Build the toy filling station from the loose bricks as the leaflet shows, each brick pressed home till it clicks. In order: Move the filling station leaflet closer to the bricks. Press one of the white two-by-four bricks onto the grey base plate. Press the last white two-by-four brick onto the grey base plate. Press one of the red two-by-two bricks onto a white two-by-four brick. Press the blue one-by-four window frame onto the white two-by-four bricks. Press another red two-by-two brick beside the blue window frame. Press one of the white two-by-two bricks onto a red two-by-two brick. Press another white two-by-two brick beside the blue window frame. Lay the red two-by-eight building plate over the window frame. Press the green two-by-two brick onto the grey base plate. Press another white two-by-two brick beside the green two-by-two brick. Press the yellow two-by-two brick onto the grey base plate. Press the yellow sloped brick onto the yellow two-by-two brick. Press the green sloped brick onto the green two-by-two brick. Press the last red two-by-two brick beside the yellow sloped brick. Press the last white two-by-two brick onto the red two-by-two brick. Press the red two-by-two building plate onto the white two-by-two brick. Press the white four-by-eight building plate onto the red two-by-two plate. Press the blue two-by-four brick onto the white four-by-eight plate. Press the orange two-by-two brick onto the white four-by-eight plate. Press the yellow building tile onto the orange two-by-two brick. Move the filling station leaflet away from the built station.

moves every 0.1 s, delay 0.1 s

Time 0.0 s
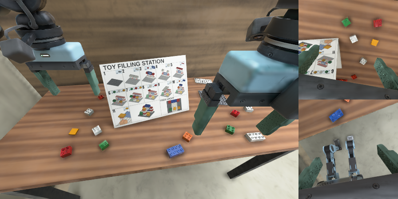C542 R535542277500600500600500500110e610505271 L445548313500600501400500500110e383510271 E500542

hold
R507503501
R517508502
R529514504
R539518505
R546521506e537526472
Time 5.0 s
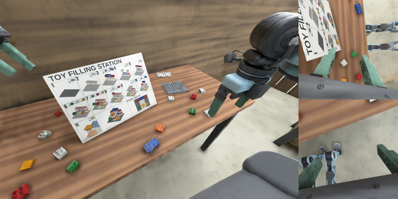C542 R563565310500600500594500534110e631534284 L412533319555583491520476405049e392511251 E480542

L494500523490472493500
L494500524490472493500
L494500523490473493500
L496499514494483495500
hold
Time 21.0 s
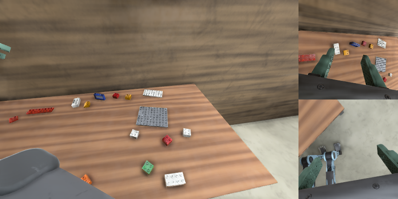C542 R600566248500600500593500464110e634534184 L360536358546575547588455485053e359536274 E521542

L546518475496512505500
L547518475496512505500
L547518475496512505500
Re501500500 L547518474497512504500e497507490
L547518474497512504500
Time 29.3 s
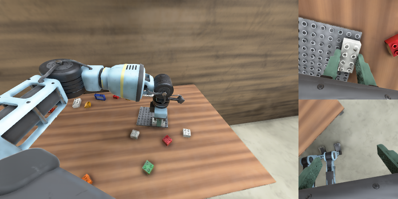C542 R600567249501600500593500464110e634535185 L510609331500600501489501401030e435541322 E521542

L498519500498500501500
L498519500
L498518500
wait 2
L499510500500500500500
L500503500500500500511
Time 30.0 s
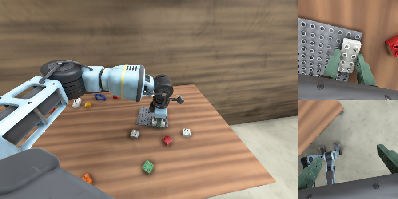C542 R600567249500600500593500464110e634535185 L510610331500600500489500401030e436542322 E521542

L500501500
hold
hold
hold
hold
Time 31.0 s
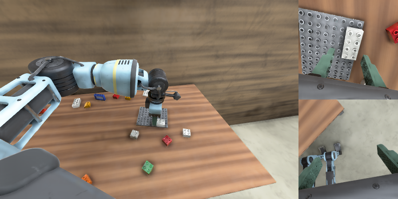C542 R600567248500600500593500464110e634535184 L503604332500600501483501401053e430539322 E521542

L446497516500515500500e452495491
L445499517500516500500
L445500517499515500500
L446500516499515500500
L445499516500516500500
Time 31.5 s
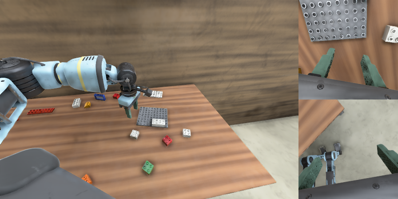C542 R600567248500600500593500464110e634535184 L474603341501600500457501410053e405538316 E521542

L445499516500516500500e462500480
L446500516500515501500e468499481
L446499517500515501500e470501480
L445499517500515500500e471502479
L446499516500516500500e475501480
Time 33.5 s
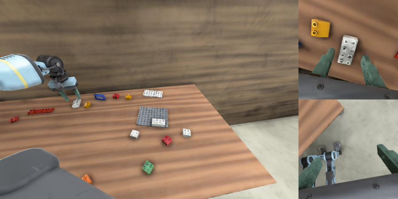C542 R600567248500600500593500464110e634535184 L386604367500600500404500473053e370541293 E521542

L501507501500501500491
L501515502
L501518502
L501516501
L500510501
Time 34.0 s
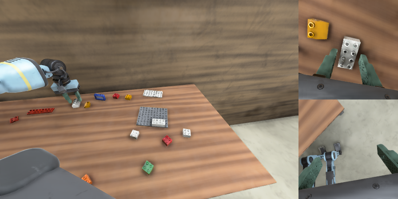C542 R600567248500600500593500464110e634535184 L387609368500600500403500474044e371542294 E521542

hold
hold
L500500500500500500460
L500500500500500500460
L500500500500500500465
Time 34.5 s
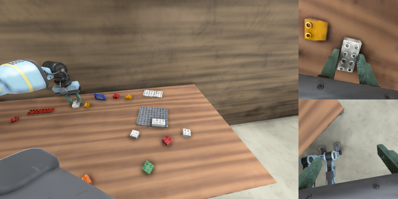C542 R600567248500600500593500464110e634535184 L387611368500600500403500474031e372543294 E521542

hold
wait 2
L503488499500499500500
L508477497500497500500
L522474492500492500500
L537478487500486500500
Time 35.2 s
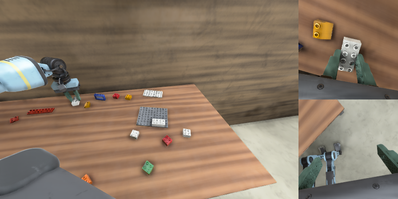C542 R600567248500600500593500464110e634535184 L389605367500600500404500471030e371542293 E521542

L546486484500484500500
L550494483500484500500
L552498483499483500500e506495507
L552499483499483500500e511494512
L552499483500483500500
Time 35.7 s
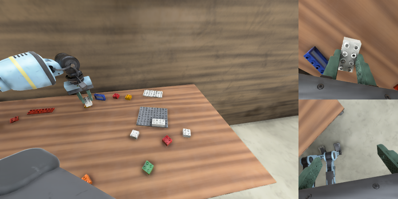C542 R600567248500600500593500464110e634535184 L415600358500600500417500444030e372540294 E521542

L552500482500483500500
L552500483500483499500
L552499483500483499500
L552499483500483500500e525495520
L552499482499483500500e527493520
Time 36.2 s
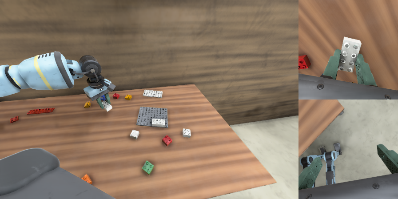C542 R600567248501600500593500464110e634535184 L443599349500600501439501421030e380539302 E521542

L552499482500483500500
L552500483500483500500
L552500483500484500500
L552500483500483500500
L552500483500483499500e539497516
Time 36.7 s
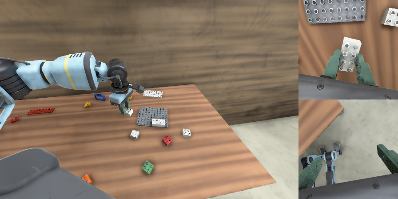C542 R600567249501600500593500464110e634535184 L471600339499600500465500406030e398537313 E521542

L550501483500484499500e541497514
L540504486500487500500e535498510
L530506490500490500500
L516505495
L505503498
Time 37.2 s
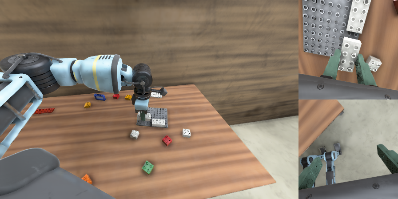C542 R600567249500600500593500464110e634535184 L492601332500600500489500401030e417536320 E521542

hold
hold
hold
L500506500501499499500
L501512499
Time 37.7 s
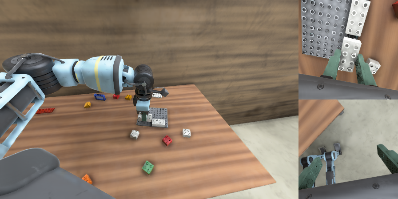C542 R600567248500600500593500464110e634535184 L493602332500600500489500401030e418536320 E521542

L500516499
L501515499500500499500
L501510500
L502504500
L501503500
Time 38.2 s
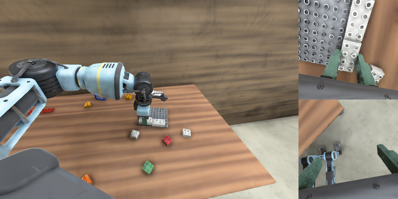C542 R600567248500600500593500464110e634535184 L493608332502600501490501401030e418540320 E521542

L500503500
L500502500
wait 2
L500506500
L499511500499500501500
L499514500
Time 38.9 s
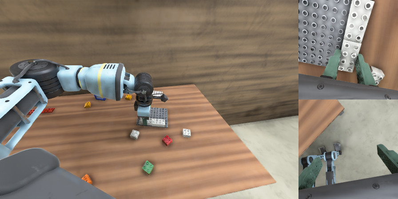C542 R600567249500600500593500464110e634535184 L494609332502600501490501401030e418540320 E521542

L498517500
L498519500
L498520500
L498518500
hold
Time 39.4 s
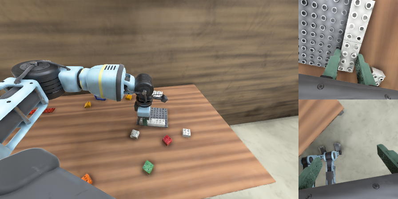C542 R600567249500600500593500464110e634535185 L494610332502600501490501401030e419541321 E521542

hold
L499509500
L499502500500500500511
L500501500
L500500500
hold
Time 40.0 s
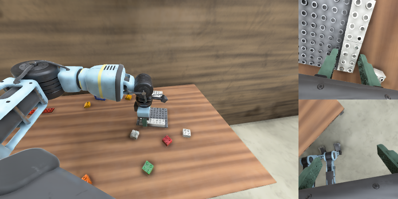C542 R600567248500600500593500464110e634535184 L494610332502600500490501401041e418541320 E521542

hold
hold
L501492499
L504484496500501500512
L514483487500510500500e513489502
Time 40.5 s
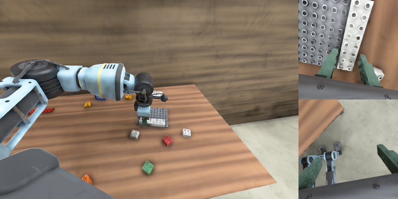C542 R600567248500600500593500464110e634535184 L494608331502600501490501401041e418541320 E521542

L524487477500521501500e522490503
L530492471500527501500e528493503
L533495470500530501500
L533499469500531501500
L532500470499530500500
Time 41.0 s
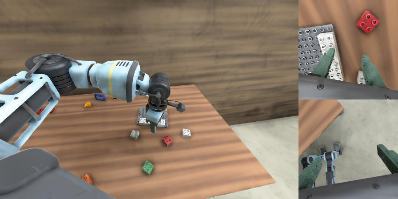C542 R600567249500600500593500464110e634535184 L508603318500600501449501414053e430537321 E521542

L526504474499524500500
L519506481500518500500
L510504490500510500500
L504502497
hold
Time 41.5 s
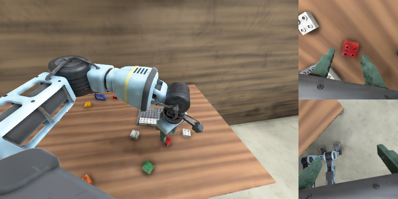C542 R600567249500600500593500464110e634535184 L518604308500600500423500436053e443538321 E521542

hold
Re500504502 L499507500500501500491
L499515499
L498519498500501500500
L499516499
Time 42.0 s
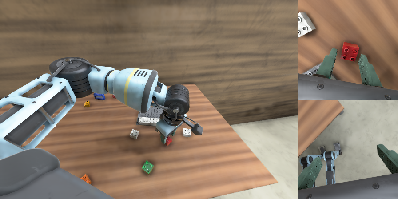C542 R600565248500600500593500464110e634534184 L518607308500600500423500437044e443539321 E521542

L499511499
hold
hold
L500500500500500500460
L500500500500500500460
L500500500500500500462
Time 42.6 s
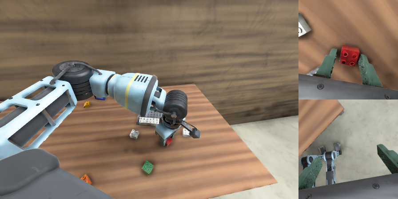C542 R600565248500600500593500464110e634534184 L518611307500600500422500437038e444542321 E521542

hold
hold
hold
L500491501500499500500
L499482503500496500500
L498478511500486500500
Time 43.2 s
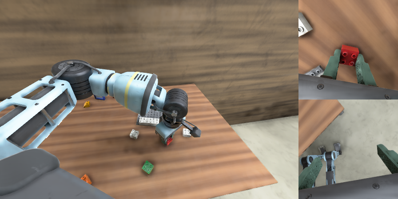C542 R600565248500600500593500464110e634534184 L518608308500600500423500436030e443541321 E521542

L496481519500477500500
L495485526500472500500
L495490528500472500500
L495493530500472500500
L494496529501473500500
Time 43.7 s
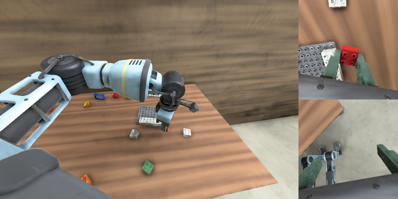C542 R600565248500600500593500464110e634534184 L515600319500600500458500409030e440537321 E521542

L495501525501477500500e496497500
L496504520500482500500
L498503511500490500500
hold
hold
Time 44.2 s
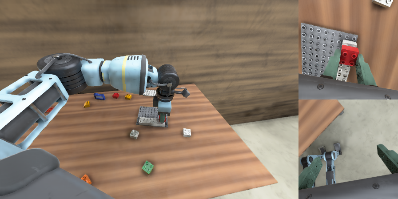C542 R600565248500600500593500464110e634534184 L513600330500600500489500401030e438537321 E521542

L500500500500500500500
L500501500
L500505500
L500508500
L500508500
L500506500
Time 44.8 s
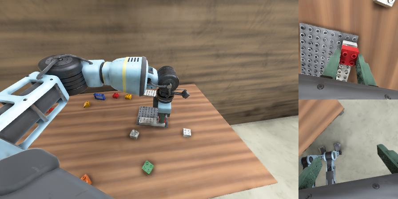C542 R600565248500600500593500464110e634534184 L513602330500600500489500401030e438538321 E521542

hold
hold
L500506500
L499510500499500500500
L499513500499500501500
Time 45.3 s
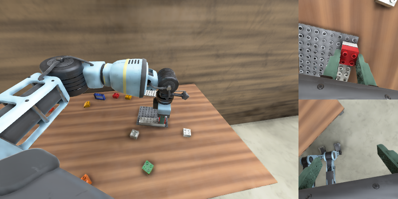C542 R600565248500600500593500464110e634534184 L513604330500600500489500401030e438539322 E521542

L499513500
L498514500499500501500
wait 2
L499508500
L500502500500500500511
L500501500
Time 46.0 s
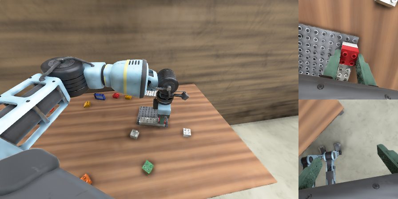C542 R600566248500600500593500464110e634534184 L513604330500600500489500401030e438539322 E521542

hold
hold
hold
hold
L498490501
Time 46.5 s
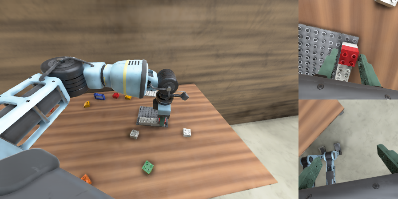C542 R600565248500600500593500464110e634534184 L513605330500600500489500401041e438539321 E521542

L494481503500500500496
L481480510
L467485517500501500500
L457491522
L454496524500501500500e459496495
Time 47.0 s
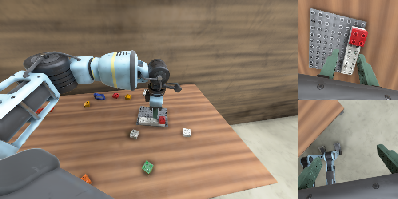C542 R600565248500600500593500464110e634534184 L503597335500600500489500401037e430536321 E521542

L453499524500501500500
L453499524500502500500
L453500524
L453499525500501500500
L454500524500501500500
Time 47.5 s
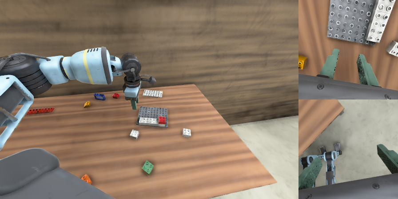C542 R600566248500600500593500464110e634534184 L478596348501600500486500401037e410536318 E521542

L454500524
L454500524500501501500e477500490
L453500525500502500500e479499490
L454499524500502500500e482501491
L453499524e484499491
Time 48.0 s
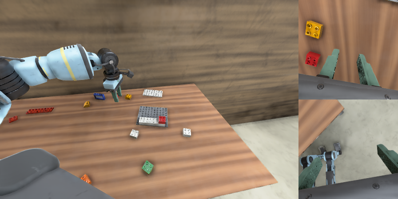C542 R600565248500600500593500464110e634534184 L453596361501600500484500401037e396537312 E521542

L454500524500501500500e487502493
L454500525500501500500e491502495
L453502524500501501500e494503497
L456500524501501500500e495500496
L464506518500501500500
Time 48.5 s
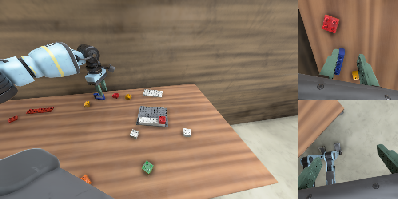C542 R600565248500600500593500464110e634534184 L428596374500600500482500402037e389537309 E521542

L474507513
L487506507
hold
hold
L500500500
L500501500501500500491
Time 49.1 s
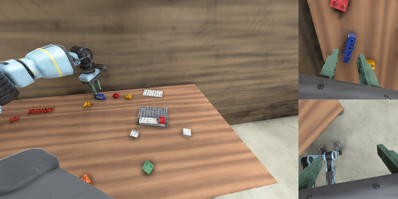C542 R600566248500600500593500464110e634534184 L419598379500600500481500402037e389539309 E521542

L500508500
L500516499
L500520499
L501519499
L501512499
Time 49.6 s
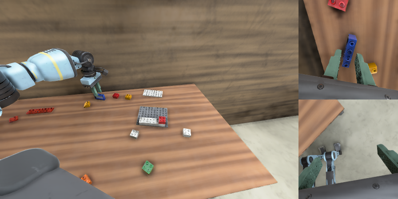C542 R600566248500600500593500464110e634534184 L419604379500600500481501402028e389541308 E521542

hold
L500500500
L500500500499501500472
hold
L500500500500500500500
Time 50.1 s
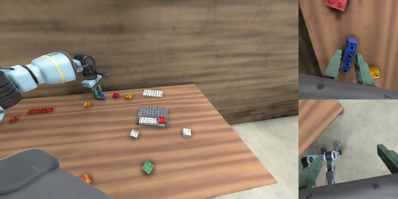C542 R600566248500600500593500464110e634534184 L419607378500600500480500402019e389542309 E521542

hold
hold
hold
L505494497
L513488493
L527487485500499500500
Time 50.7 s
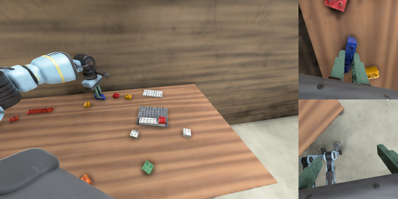C542 R600566248500600500593500464110e634534184 L420606378500600500480500402014e389542308 E521542

L540489478
L548490474500499501500
L550491473500498501500e509491505
L549492473
L549491473499499499500
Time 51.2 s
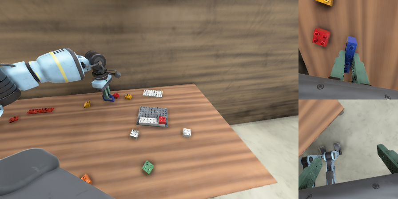C542 R600566248500600500593500464110e634534184 L440600367499600501483501402014e390539309 E521542

L548492473499498500500
L549492473
L549492473500499500500e524492511
L550492473500498499500
L550491473
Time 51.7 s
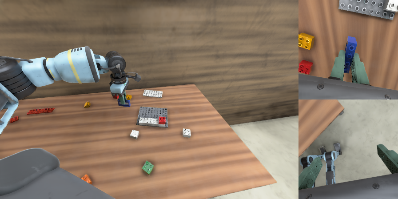C542 R600566248500600500593500464110e634534184 L467596352499600500485500401014e401536314 E521542

L550491473500499500500
L549492473500498500500
L547494474
L539498478500499500500e533496506
L529503484e524496503
